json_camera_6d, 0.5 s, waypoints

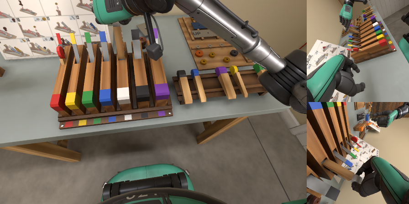R -107 -231 386, -12 -37 92, -99 10 -9, 7, tips 15 31 124, 15 61 125, 6 45 63, -10 43 56, -22 42 51. L -452 -111 302, -3 48 88, -89 39 -24, 18, tips 15 -24 125, 15 -70 126, 7 -43 74, -10 -40 66, -21 -39 60. Base. Camera 1195, 3 -48 -88
{"right": {"position": [-0.107, -0.231, 0.386], "rotation": [0.062, 0.925, 0.374, -0.991, 0.100, -0.085], "gripper": 0.007, "thumb": [0.015, 0.031, 0.124], "index": [0.015, 0.061, 0.125], "middle": [0.006, 0.045, 0.063], "ring": [-0.010, 0.043, 0.056], "little": [-0.022, 0.042, 0.051]}, "left": {"position": [-0.452, -0.111, 0.302], "rotation": [0.460, 0.786, -0.412, -0.887, 0.392, -0.243], "gripper": 0.018, "thumb": [0.015, -0.024, 0.125], "index": [0.015, -0.070, 0.126], "middle": [0.007, -0.043, 0.074], "ring": [-0.010, -0.040, 0.066], "little": [-0.021, -0.039, 0.060]}, "base": [0.000, 0.000, 0.000]}

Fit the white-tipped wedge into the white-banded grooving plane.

{"right": {"position": [-0.108, -0.222, 0.394], "rotation": [0.062, 0.925, 0.374, -0.991, 0.101, -0.085], "gripper": 0.000, "thumb": [0.017, 0.047, 0.119], "index": [0.018, 0.046, 0.120], "middle": [0.006, 0.045, 0.063], "ring": [-0.010, 0.043, 0.056], "little": [-0.022, 0.042, 0.051]}, "left": {"position": [-0.452, -0.111, 0.302], "rotation": [0.460, 0.786, -0.412, -0.887, 0.392, -0.243], "gripper": 0.018, "thumb": [0.015, -0.023, 0.125], "index": [0.015, -0.070, 0.126], "middle": [0.007, -0.044, 0.073], "ring": [-0.010, -0.041, 0.066], "little": [-0.021, -0.039, 0.060]}, "base": [0.000, 0.000, 0.000]}
